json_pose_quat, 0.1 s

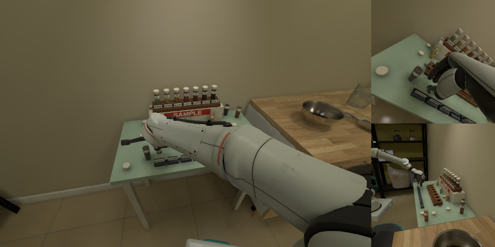R 478 356 89, 8 2 -100, 95 31 8, 17, tips 21 47 176, 34 85 178, 9 86 178, -14 57 93, -30 55 85. Base. Head 7 38. Camera 26 169 614, 78 10 -62, 13 -99 0
{"arm": {"position": [0.478, 0.356, 0.089], "rotation": [0.026, 0.586, 0.809, 0.032], "gripper": 0.017, "thumb": [0.021, 0.047, 0.176], "index": [0.034, 0.085, 0.178], "middle": [0.009, 0.086, 0.178], "ring": [-0.014, 0.057, 0.093], "little": [-0.030, 0.055, 0.085]}, "base": [0.000, 0.000, 0.000], "head": [0.130, 0.669]}

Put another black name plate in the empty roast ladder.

{"arm": {"position": [0.452, 0.353, 0.076], "rotation": [0.022, 0.588, 0.808, 0.025], "thumb": [0.021, 0.047, 0.177], "index": [0.034, 0.086, 0.178]}}
